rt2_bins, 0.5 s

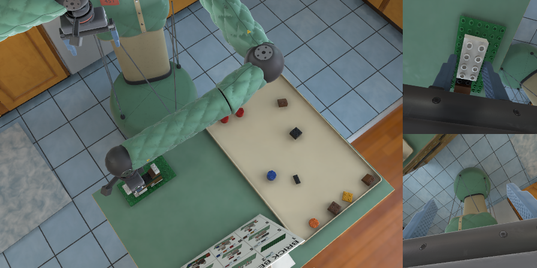R 490 -83 450, 0 0 -100, 0 -100 0, 110. L 785 -85 98, 0 0 -100, -92 -39 0, 41. Camera 1204 79 1335, -40 7 -91, 22 97 -3

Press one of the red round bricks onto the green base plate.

0 128 128 128 128 128 128 0 121 144 152 127 128 126 161
